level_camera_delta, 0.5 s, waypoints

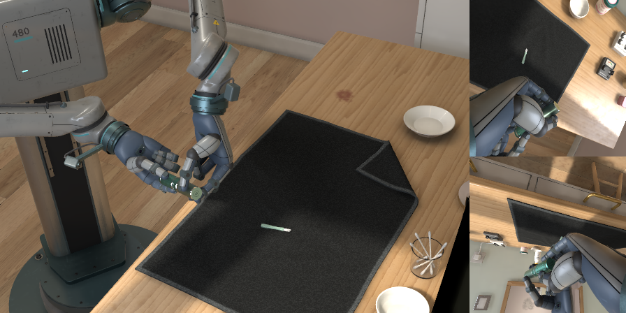R -159 824 956, 59 -32 -75, 54 84 7, 16, tips 15 33 122, 24 64 123, 6 63 123, -8 29 64, -17 31 57. L -114 803 903, -57 45 -68, -53 -84 -11, 17, tips 15 -31 122, 24 -63 123, 6 -63 122, -8 -29 65, -17 -31 56. Camera 961, -3 63 78, 100 5 0

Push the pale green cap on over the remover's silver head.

R500499499500500500484t503526489i498487496m500484493r499500500l500500501 L497501503501499500485t503471487i497516495m499515493r500500499l501500501
